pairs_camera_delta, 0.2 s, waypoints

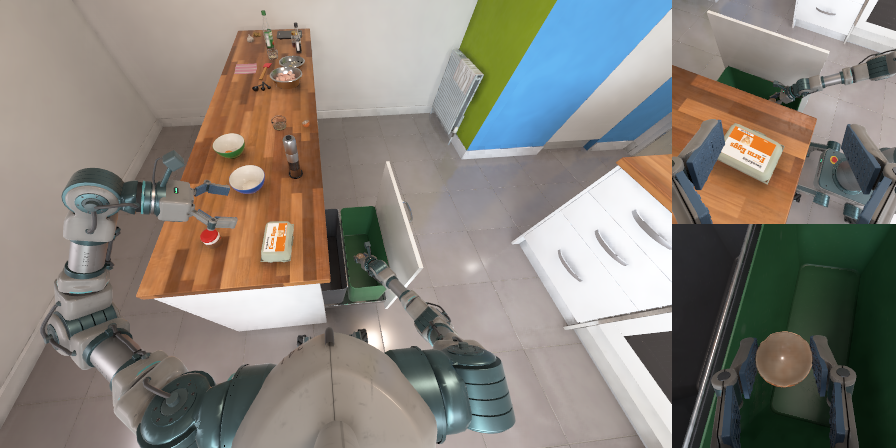R 130 174 1185, -27 -11 96, 94 -23 24, 45. L -241 -42 521, 77 5 64, 41 73 -55, 96. Base. Camera 1465, 0 -54 -84

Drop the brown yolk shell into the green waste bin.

R: position x=+0 y=+0 z=+0 grip=+30 | L: position x=+0 y=+0 z=+0 rotation rx=+0.0 ry=+0.0 rz=+0.0 | base forward=+0 left=+0 turn_left=+0.0
